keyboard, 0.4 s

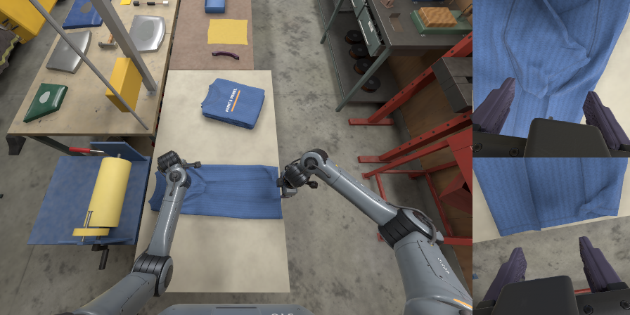R 212 826 173, 0 100 0, 0 0 100, 70. L -244 845 229, 0 100 0, 0 0 100, 89. Base. Head 0 69. Camera 980, 0 93 36, 100 0 0

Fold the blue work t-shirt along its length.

B 2 -22 3.3
